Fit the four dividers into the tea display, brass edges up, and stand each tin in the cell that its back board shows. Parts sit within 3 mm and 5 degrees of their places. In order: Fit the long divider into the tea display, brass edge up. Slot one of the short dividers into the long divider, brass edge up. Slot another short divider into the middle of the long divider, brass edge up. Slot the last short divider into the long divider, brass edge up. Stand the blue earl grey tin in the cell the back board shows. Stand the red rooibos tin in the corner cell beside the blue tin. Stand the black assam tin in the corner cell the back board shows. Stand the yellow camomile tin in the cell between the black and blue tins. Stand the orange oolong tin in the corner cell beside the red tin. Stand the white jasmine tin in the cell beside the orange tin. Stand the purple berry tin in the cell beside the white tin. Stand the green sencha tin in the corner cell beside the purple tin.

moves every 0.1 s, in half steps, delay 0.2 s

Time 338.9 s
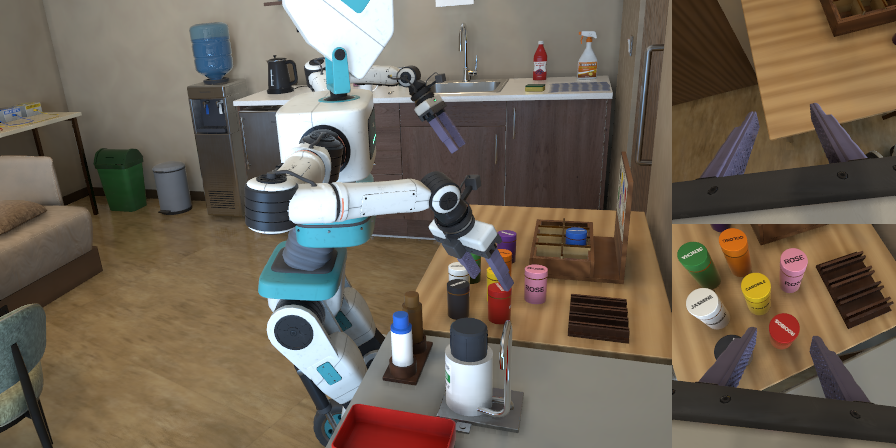C520 R569640526544583534561500421073e469575480 L587614703551582474454500411070e482554748

R517530512
R512526510
R506514506
hold
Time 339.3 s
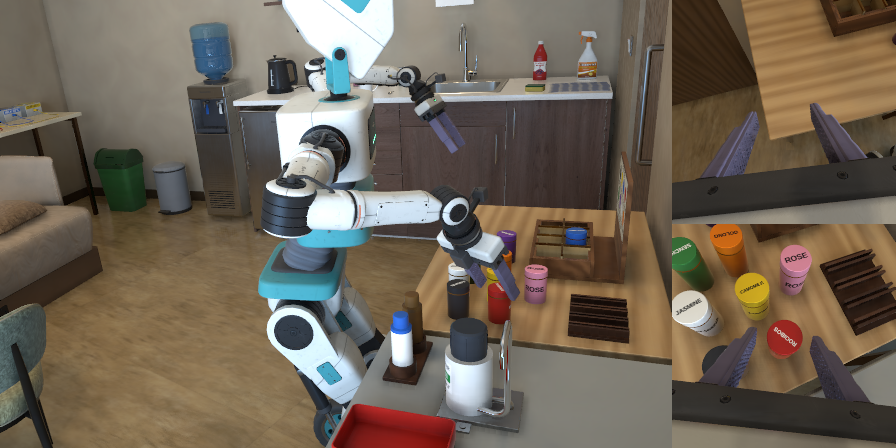C520 R574647529543584534561500421073e476577479 L587614703551582474454500411070e482554748

hold
R501500498500502500464
hold
R500500500
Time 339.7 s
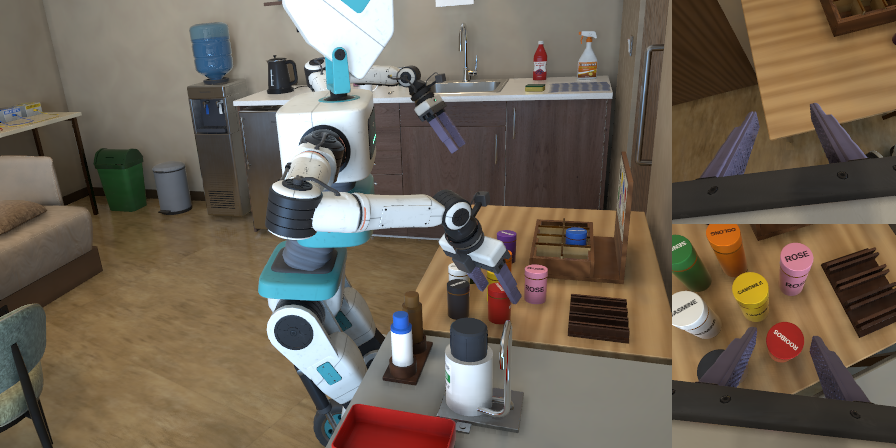C520 R574649530544583534561500421073e477577479 L587614703551582474454500411070e482554748

hold
hold
hold
R500496500500500500490
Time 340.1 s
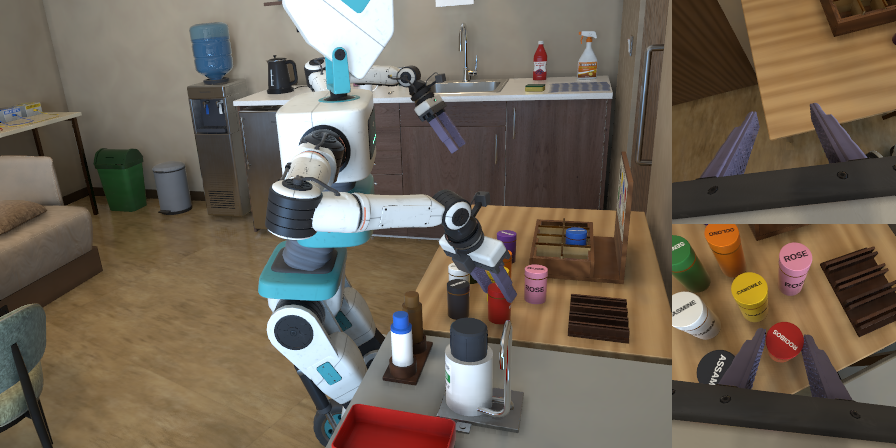C520 R574649530544583533560500420047e477577479 L587614703551582474454500411070e482554748

R502470501500500500490
R505440504500500500490
R515420513500502500500
R526412523500504500500
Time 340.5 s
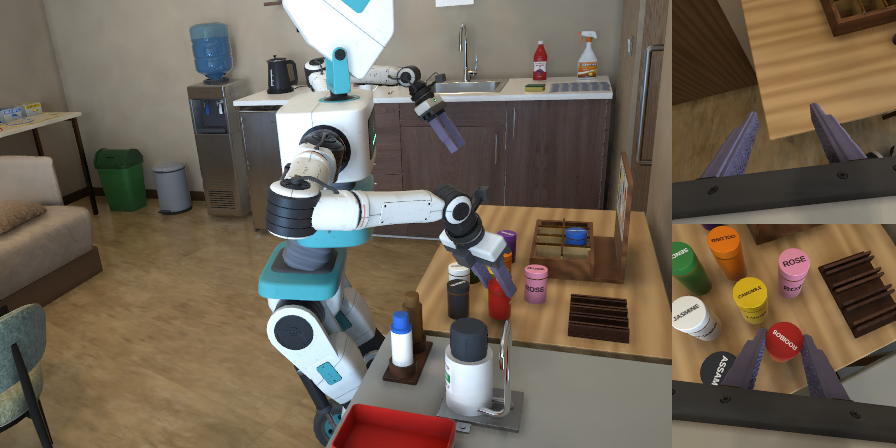C520 R575644530544584533560500420046e477577479 L587614703551582474454500411070e482554748

R543418537
R558430548500504500500
R571446556
R578462560501504498500e611498514
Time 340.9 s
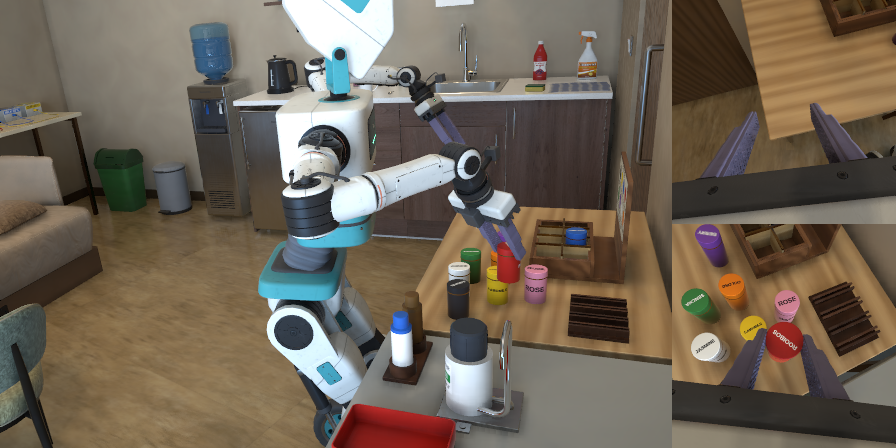C520 R582626536544584532559500419046e484577479 L587614703551582474454500411070e482554748

R580476565501504498500
R582486565501504498500
R582498565501504498500
R582504565501504498500
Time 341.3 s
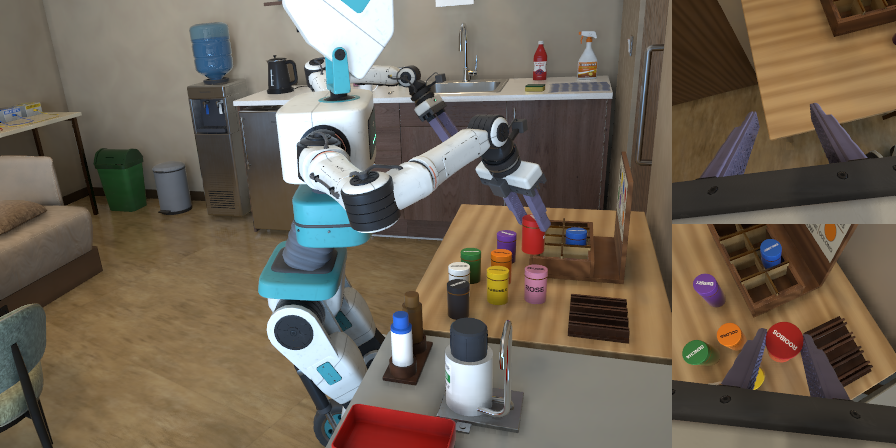C520 R599619550545584531556500417046e508577482 L587614703551582474454500411070e482554748

R580512565501504498500
R579520562499504497500
R576530559499504497500
R571538556501504498500
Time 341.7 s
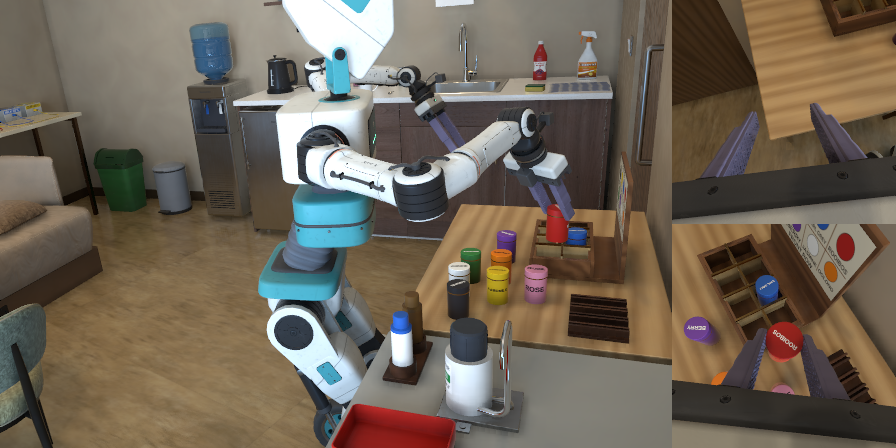C520 R617620565546584529554500416046e530578493 L587614703551582474454500411070e482554748

R551542539
R531538522501502498500
R514524509e508502509
Re500498500
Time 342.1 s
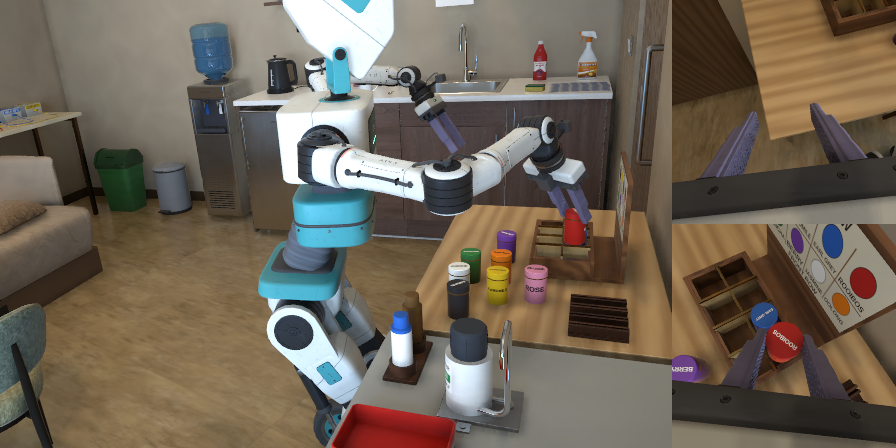C520 R630628576547584528552500414046e544581505 L587614703551582474454500411070e482554748

hold
hold
hold
hold
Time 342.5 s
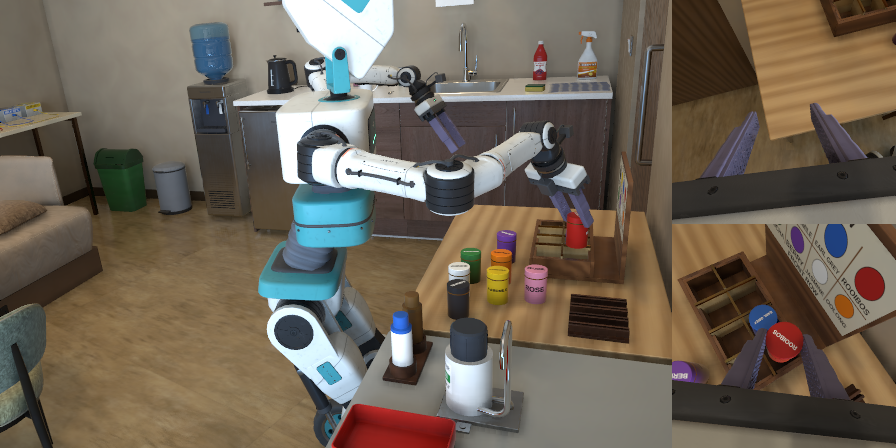C520 R631630576547584528551500414046e545582506 L587614703551582474454500411070e482554748

R498524499
R498548499
R500558500
R500554500
R499542502
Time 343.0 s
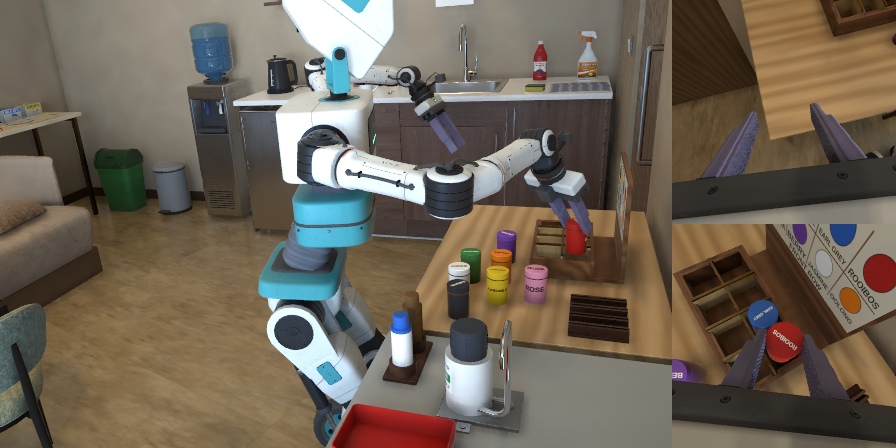C520 R631636576547584528551500414046e544584506 L587614703551582474454500411070e482554748

R500528500
R500514500
R500506500500500500511
hold
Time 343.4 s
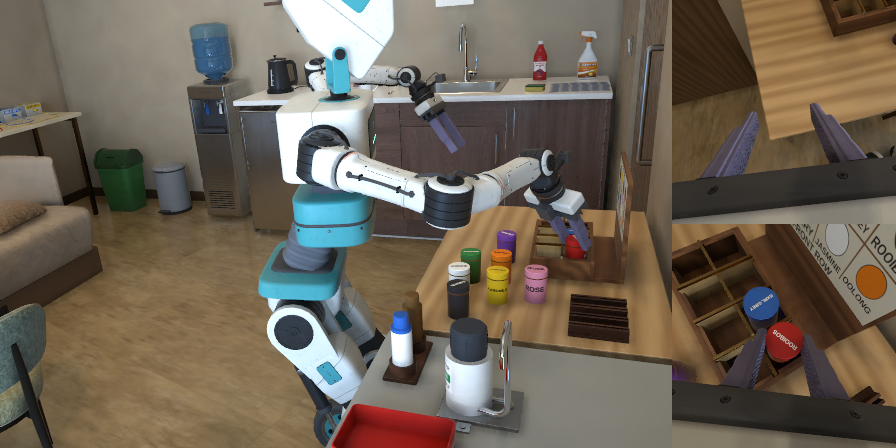C520 R631645576547584528551500414046e544589506 L587614703551582474454500411070e482554748

hold
hold
hold
hold
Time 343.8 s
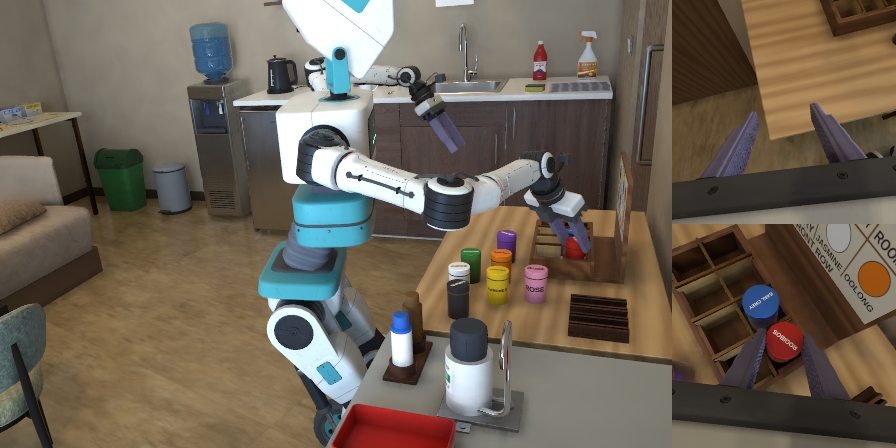C520 R631646576547584528551500414057e544589506 L587614703551582474454500411070e482554748

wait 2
R500472500
R498444499500498500503
R482436490500494500500
R465440479500490500504
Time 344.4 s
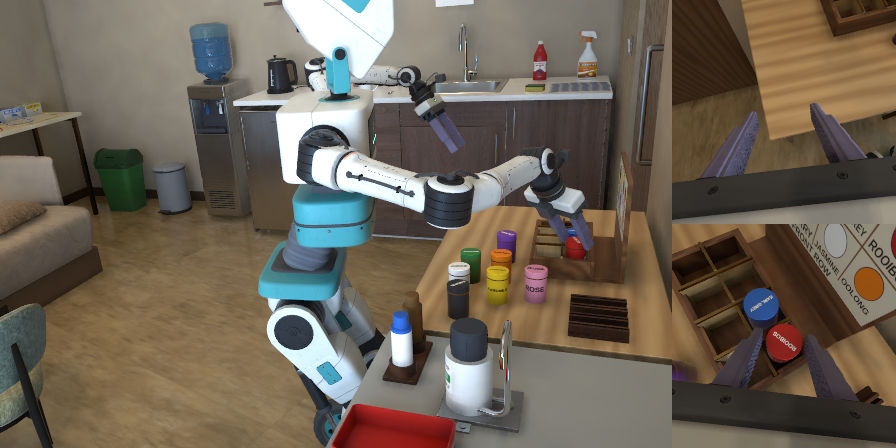C520 R631642576547583528551500414057e544588506 L587614703551582474454500411070e482554748

R444448466500488500500
R428458456500486500503
R419472452500484500500
R415480450501484503503
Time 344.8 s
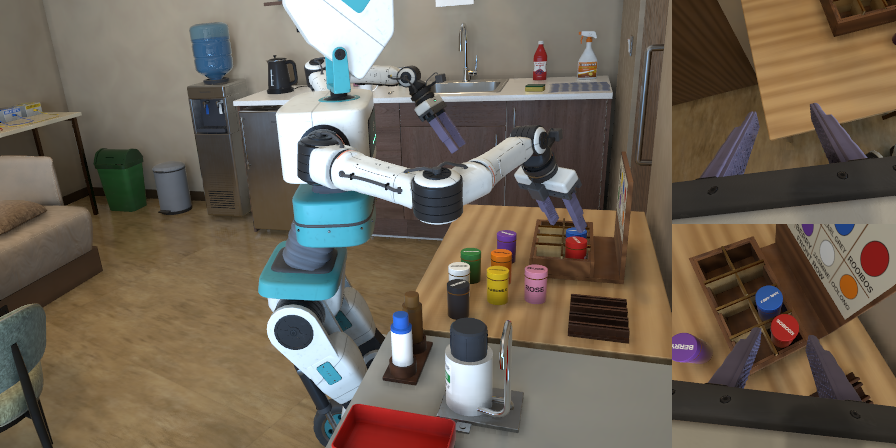C520 R622629570545583532558499418065e538583500 L587614703551582474454500411070e482554748

R413488450501484503500
R413490450500484500500
R413494450499484502500
R414498448499484502504
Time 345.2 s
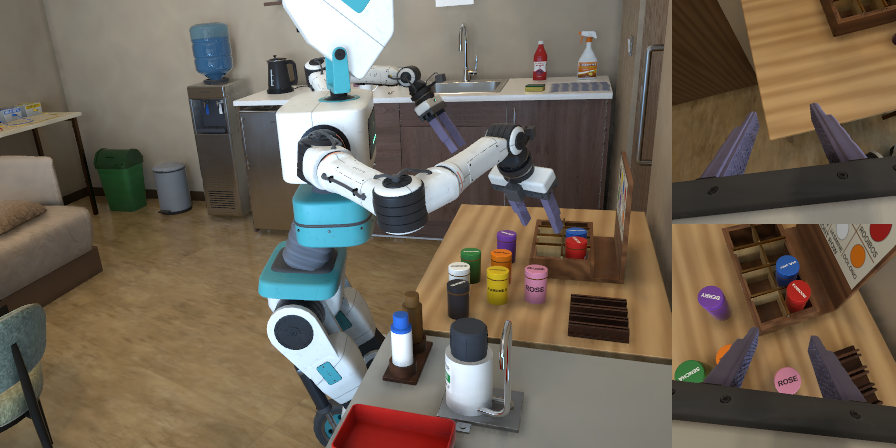C520 R603625559542583537567499426067e521581487 L587614703551582473454500411070e482554748

R413502450501484503500
R411506449501484503500
R411510449499482502500
R413512450499482502500
